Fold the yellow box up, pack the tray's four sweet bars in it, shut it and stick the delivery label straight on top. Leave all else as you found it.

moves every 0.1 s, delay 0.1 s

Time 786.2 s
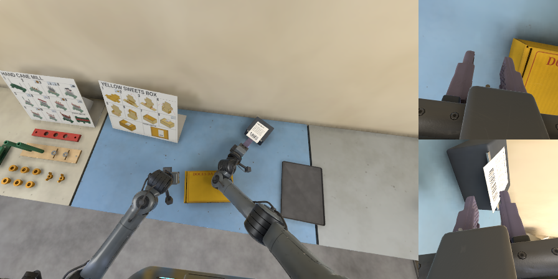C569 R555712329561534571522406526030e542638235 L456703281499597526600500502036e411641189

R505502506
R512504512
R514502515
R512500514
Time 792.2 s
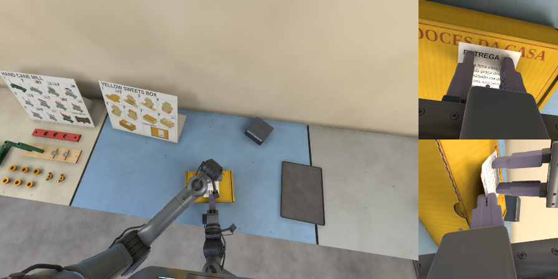C569 R504707259497534594499406534000e564643173 L503711279500600500600500503036e440647214

hold
hold
R500500500500500500500
hold
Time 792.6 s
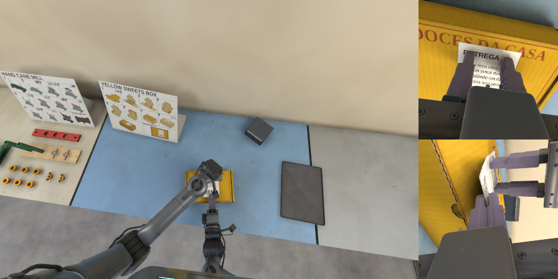C569 R504707259498534594499406534011e564643173 L503711279500600500600500503036e440647214

hold
hold
hold
R501494484 L499504499
R505488469500500500540
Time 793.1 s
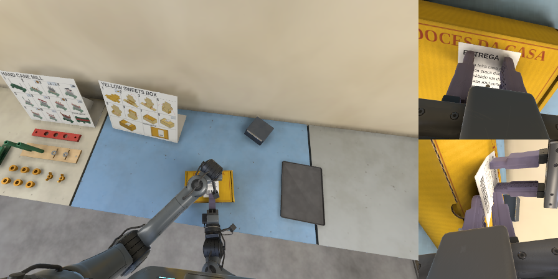C569 R504707259498534594499406534014e564643173 L503711279500600500600500503036e440647214

R520487466500500500540 L499505499
R535487474501500500540 L499504499
R545489481501500500540 L499499497
R549491486500500500539 L499494494
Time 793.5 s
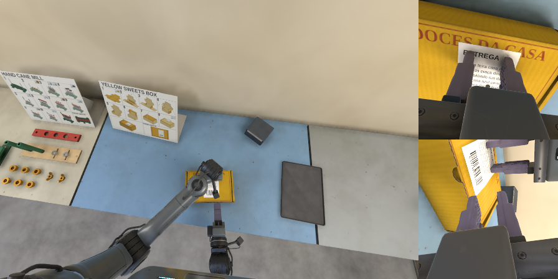C569 R512701247497534594499406534031e574639165 L503711279500600501600500503036e440647214

R550491488e545483496 L500493483
R550491488e543481498 L501497474
R550492487 L500506479
R547492489 L500512491
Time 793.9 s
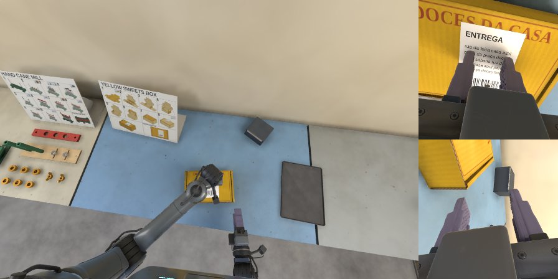C569 R534697241497535594499406534054e594631162 L503709272500600500600500503036e437648211

R529495494 L500508499
R509498499
R500500500 L500499498
L500494495
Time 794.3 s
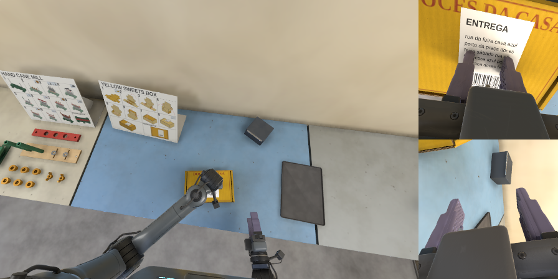C569 R547695238497534594499406534070e604624162 L503711270500600500600500503036e436648210

L500493483
L500498473
L500506478
L500511491
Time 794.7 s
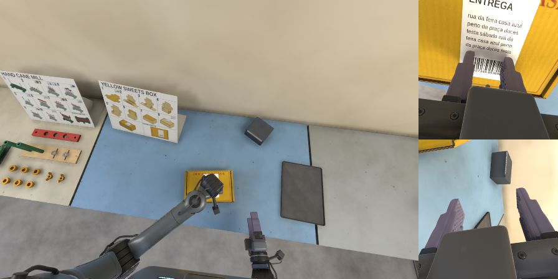C569 R547695238497534594499406534070e604624162 L503709263500600500600500503036e432647207

L501508499
hold
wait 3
R501500500
hold
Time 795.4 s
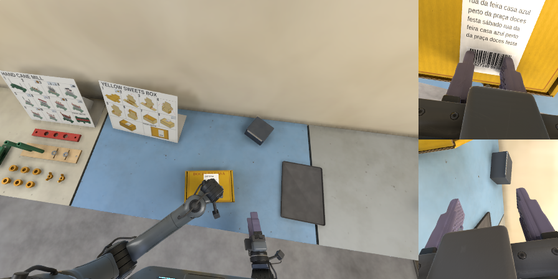C569 R547695238497534594499406534070e604625162 L503711261500600500600500503036e431647207

hold
R501499500
hold
L500501500
L494485504504500500500
L485469510508500500534
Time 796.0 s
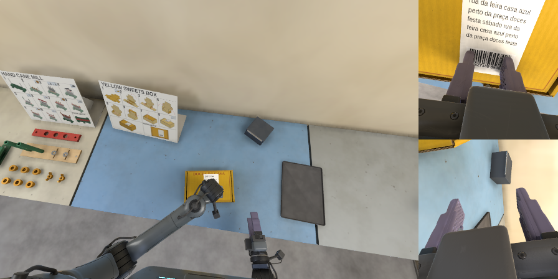C569 R547695238497534594499406534070e604624162 L503711261500600500600500503036e431647207

L466474514508500500500
L451488515507500500500
R500501499 L444496514506500500500
L444497515506500500500
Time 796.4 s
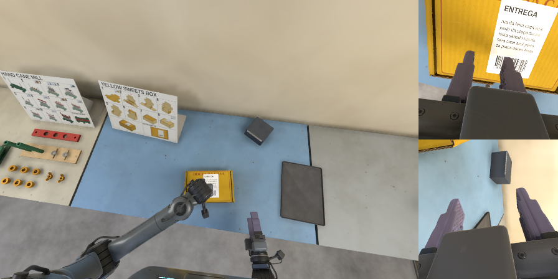C569 R547695238497534594499406534070e604624162 L490702266500599512600500503040e416645207

L444497515506500501500
L444497515506500501500
L444497516506500500500
L448498514506500500500e512492461
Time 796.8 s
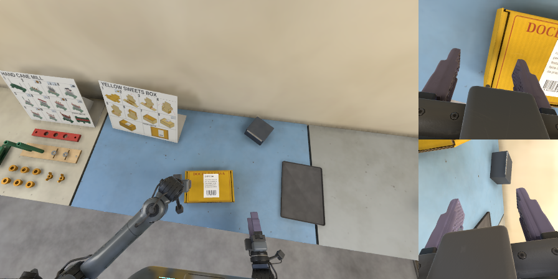C569 R547695238497534594499406534070e604624162 L465700272500598521600500503070e407640192

L468499508
L489499503
L499500501
hold
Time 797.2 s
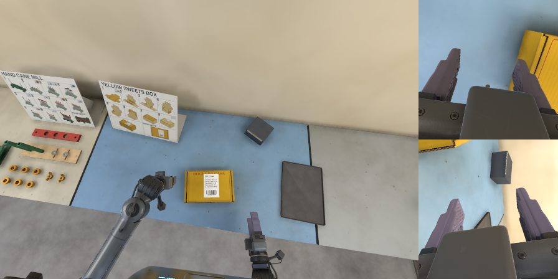C569 R547695238497534594499406534070e604624162 L450700276500597525600499503070e412638180

hold
R497499513505489495490 L494490486
R493498527509477490500 L487481472
R493499532510473488500 L485478467
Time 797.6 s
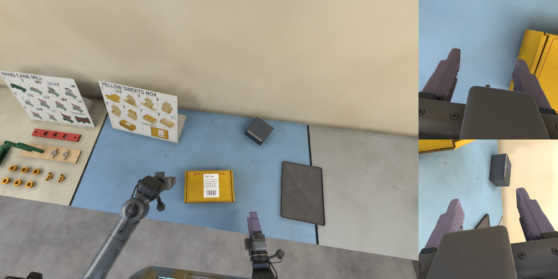C569 R547695240492532595494405531070e606624164 L449698273500597526600500503070e411637178

R492499530510473488500 L485478469
R492499529510473489500 L484478469
R493500529510472489500 L485479471
R493500528510472488500 L491487482500500501500
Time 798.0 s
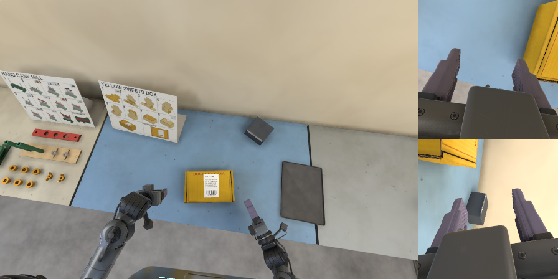C569 R543694253459521589469405509060e617622179 L442688259500597526600499503070e411626160

R493500528510472488500 L497496494
R492501528510473488500
R494501527510473488500
R495501526509472488500
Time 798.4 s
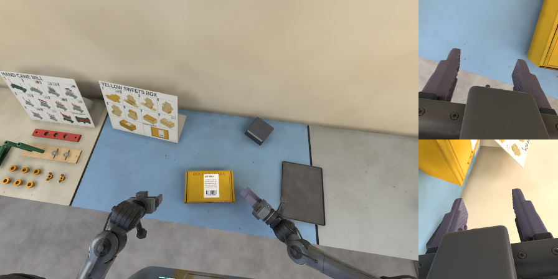C569 R539694266430518569455413478060e625617195 L440685254499597526600500503070e409621156

R494501527509472488500
R495502526510472488500
R496503525510472488500
R496503526510473488500
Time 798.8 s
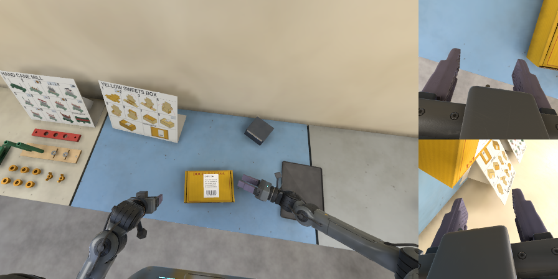C569 R537695277411524539457427447060e626613213 L440685254499597526600500503070e409621156

R497502527510473488500
R498503526510472488500
R499503525509474488500
R499501516506484492500
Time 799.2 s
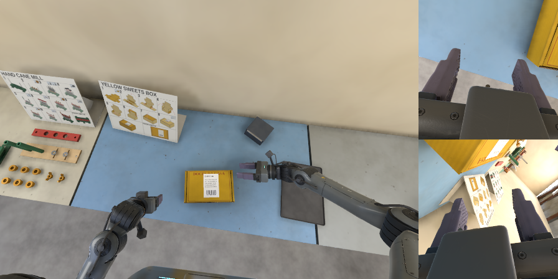C569 R536697288407537506473444422060e620608237 L440685254499597526600500503070e409621156

R500500505
hold
hold
hold
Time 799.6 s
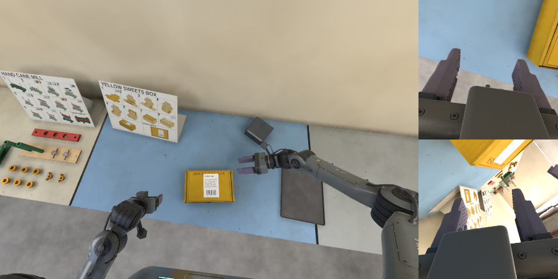C569 R536697292410543495480450416060e616605245 L440685254499597526600500503070e409622156

hold
R499500500
hold
hold
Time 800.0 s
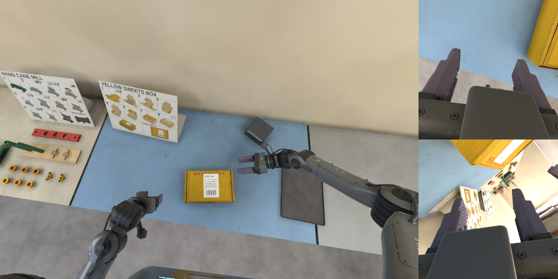C569 R535697292410543495480450416060e616605245 L440685254499597526600500503070e409622156

R499500500
hold
hold
B502502500
B507509500
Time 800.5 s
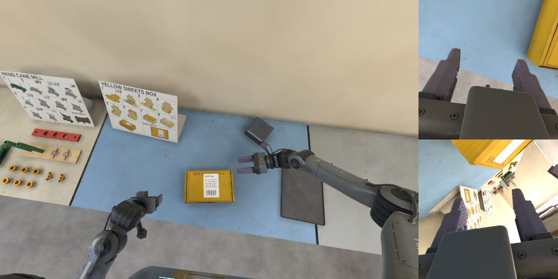C569 R535697292410543495480450416060e616605246 L440685254499597526600500503070e409622156

L499500501 B514518500
B521528500
B526536500
R499500501 B531543500
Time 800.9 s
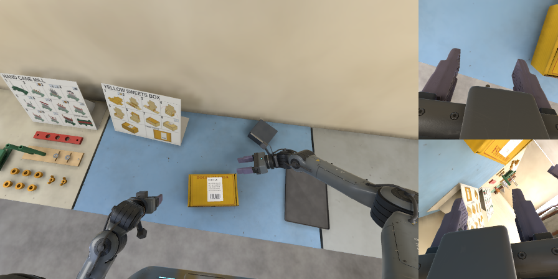C569 R533700295410543496480450416060e614609249 L438688258499597526600500502070e406625160

B535547500
B538550500
B538551500
B537551500
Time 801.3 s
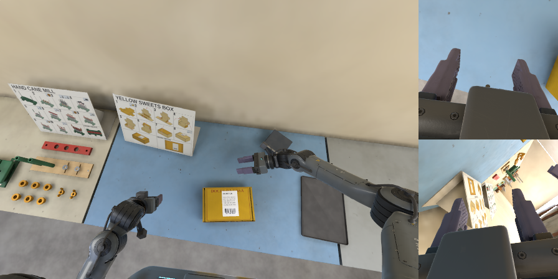C569 R530699297410543496479450416060e611608249 L434687260499597526600500502070e402624162

B536548500
B533544500
B528538500
B522530500
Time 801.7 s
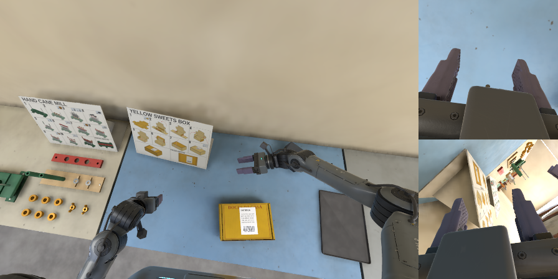C569 R534699297410543496480450416060e615608250 L439687260499597526600500502070e408624161

B516521500
B509512500
hold
hold
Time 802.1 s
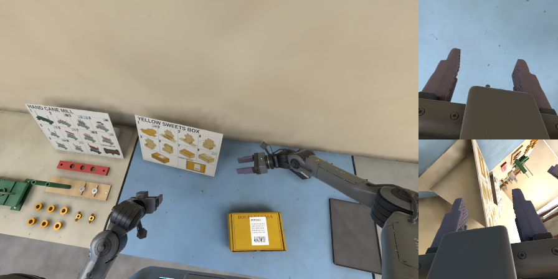C569 R536700293410543497479450416060e617609245 L440688257499597526600500501070e408625159

hold
hold
hold
hold
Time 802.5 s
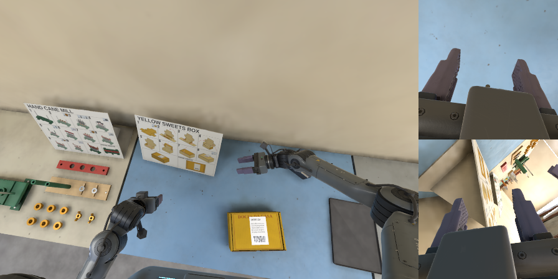C569 R536700293410543497479450416060e617609245 L440688257499597526600500501070e408625159

R482507506
R463513512
R453514515
R455513514
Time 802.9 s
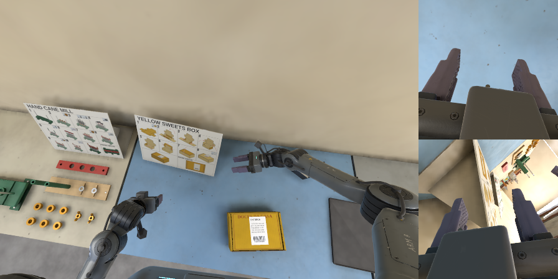C569 R528703295410543496479450416060e611612248 L440688257499597526600500501070e408625159

R459509511
R463505510
R472503508
R481502505
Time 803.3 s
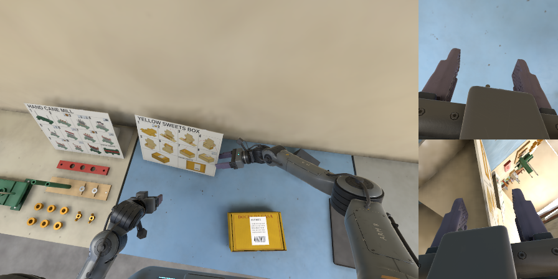C569 R510707301410543496479450416060e598618254 L440688257499597526600500501070e408625159

R492502502
hold
R501500500
R500500500500500500460
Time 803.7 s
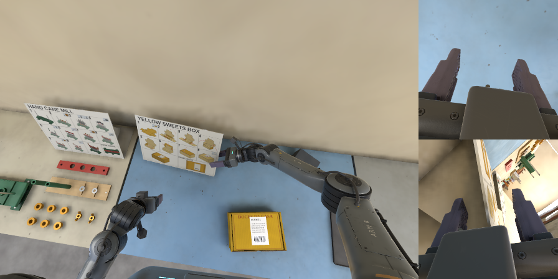C569 R505708302410543497479450416060e594620256 L440688257499597526600500501070e408625159

R500500500500500500460
R500500500500500500460
hold
R500500500500500500460
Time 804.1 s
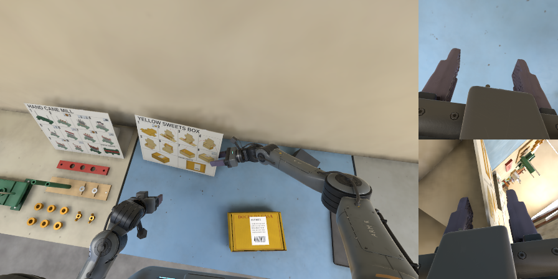C569 R505708302410543497479450416046e594620256 L440688257499597526600500501070e408625159

R500500500500500500468
hold
hold
hold
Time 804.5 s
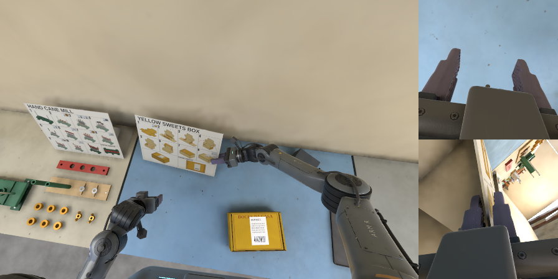C569 R505708302410543497479450416009e594620256 L440688257499597526600500501070e408625159

hold
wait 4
R501499499
hold
hold
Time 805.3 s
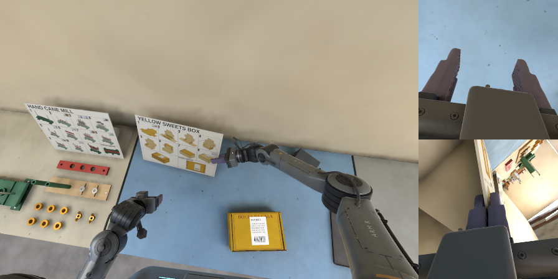C569 R505708302410543497479450416007e594620255 L440688257499597526600500501070e408625159

hold
R500500497
R502500493500498500500
R504500488500497500500
R505500485500496500500
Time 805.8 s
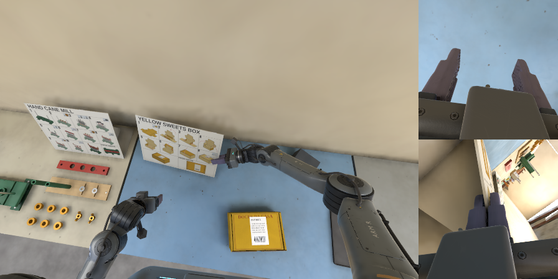C569 R506708301410543496480450416007e595620255 L440688257499597526600500501070e408625159

R505500484500496500500
R505500484500495499500
R504500484500495499500
R505500484500496499500
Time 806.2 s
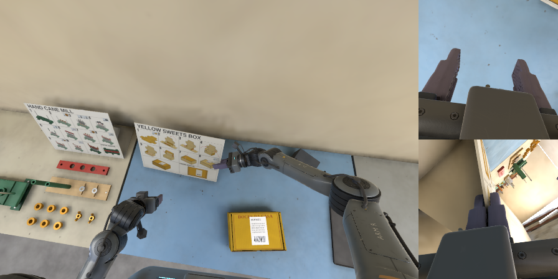C569 R508708294410543492484450415007e598618254 L440688257499597526600500501070e408625159

R505500483499496500500
R505500484499495500500
R503500487500496499500
R502500491
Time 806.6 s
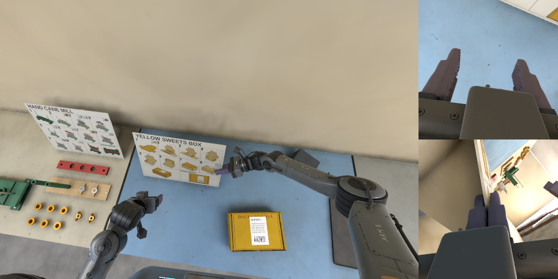C569 R510708287411543486489450414007e601617253 L440688257499597526600500501070e408625159

R501500496500499500500
hold
R500500500
hold
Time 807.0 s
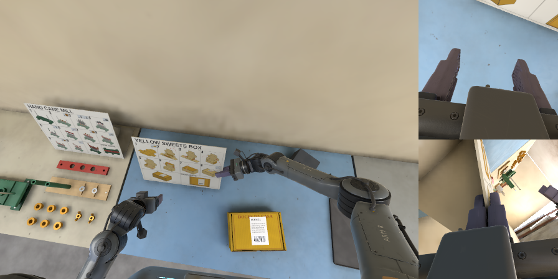C569 R510708285411543485490450414007e602617252 L440688257499597526600500501070e408625159

R500500500500499500540
R500500500500499500540
R500500500500499499540
R500500500500499499540
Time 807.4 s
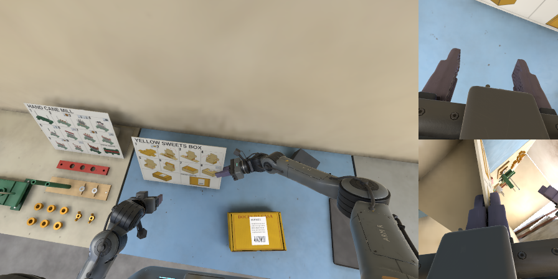C569 R510708285411543485490450414007e602617252 L440688257499597526600500501070e408625159

R500500499500499500540
R500500500500500500540
R500500500500500500529
hold
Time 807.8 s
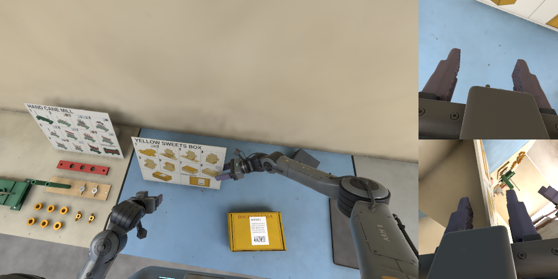C569 R510708284411543485491450414047e602617252 L440688257499597526600500501070e408625159

hold
hold
R502499500
R511496499
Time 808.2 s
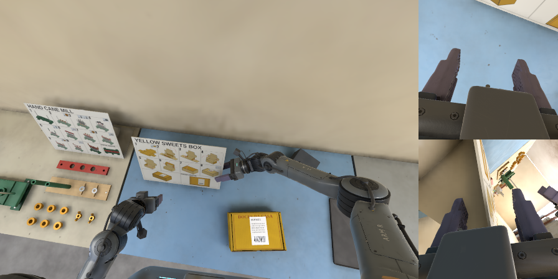C569 R510708284411543484491450414060e602617252 L440688257499597526600500501070e408625159

R523492498
R536488496
R542484494
R541480489
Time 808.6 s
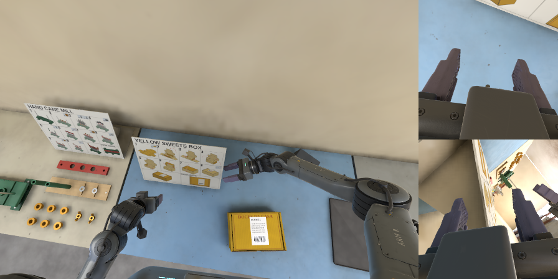C569 R522704283411543484491450414060e609613250 L440688257499597526600500501070e409625159

R536476483
R530473477
R526471472
R523470470
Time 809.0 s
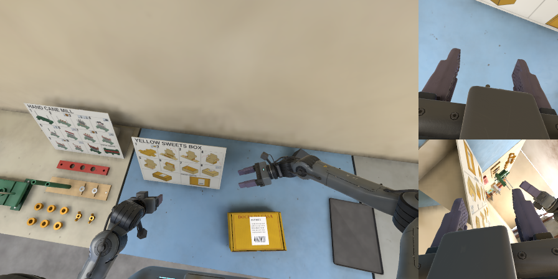C569 R537693275411543485490450414060e623602242 L441688257500597526600500501070e409625159

R520471472
R512482483
R504494495
hold
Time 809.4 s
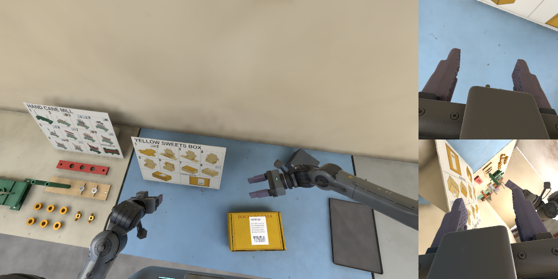C569 R544683265411543485490450414060e633593231 L441688257500597526600500501070e409625159

hold
hold
hold
hold
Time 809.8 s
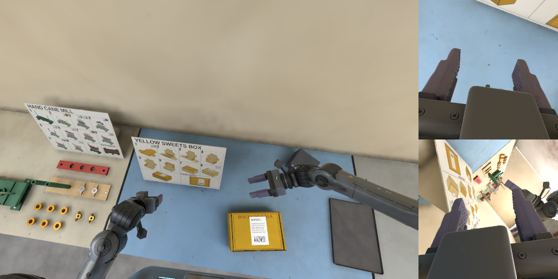C569 R544683265411543484491450414060e633593231 L440688257499597526600500501070e408625159

hold
hold
hold
hold
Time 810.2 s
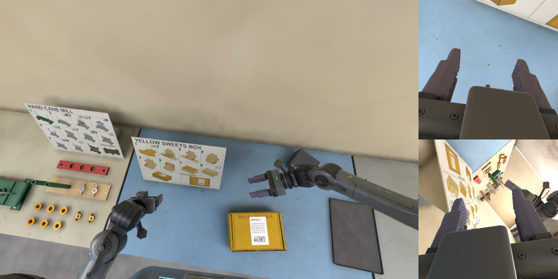C569 R544683265411543484491450414060e633593231 L440688257499597526600500501070e408625159

hold
hold
hold
hold
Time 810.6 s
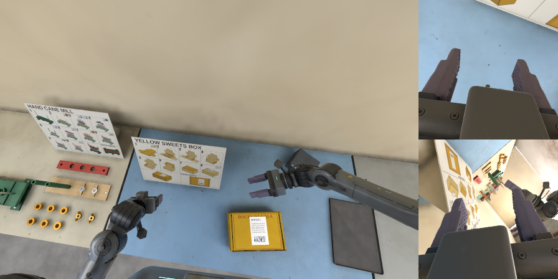C569 R544683265411543484491450414060e633593231 L440688257499597526600500501070e408625159

done
